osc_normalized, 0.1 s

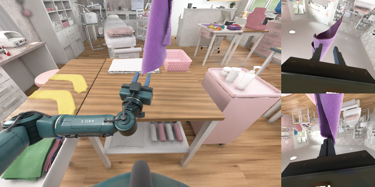R 607 -78 1383, 92 -21 -34, 15 97 -18, 3. L 509 -9 1041, 94 -25 23, 26 96 -2, 36. Base. Head 0 40. Camera 114 0 1280, 77 0 -64, 0 -100 0

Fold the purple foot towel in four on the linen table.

[0.000, 0.000, 0.000, 0.000, 0.000, 0.000, 0.99, 0.000, 0.000, 0.000, 0.000, 0.000, 0.000, 0.35, 0.000, 0.000, 0.000, 0.000, 0.000]
